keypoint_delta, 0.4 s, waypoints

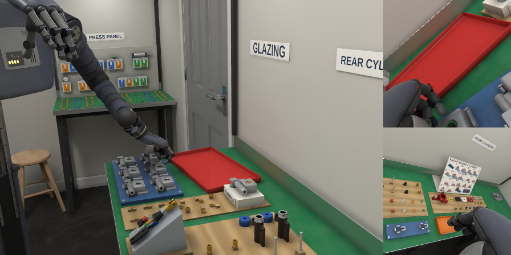R -280 55 758, 0 100 0, 90 0 -44, 96, tips 15 -12 123, 21 106 124, 4 106 125, -13 107 122, -28 104 102. L -137 524 1337, 2 100 1, -96 2 -27, 15, tips 17 -26 107, 17 -68 108, 6 -44 74, -10 -40 66, -22 -39 59. Base. Camera 566, -1 27 96, 100 3 0

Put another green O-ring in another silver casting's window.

R500500500 L502486485500501499500501499t500500500i500501500m500500499r500500499l501500499 B500500500
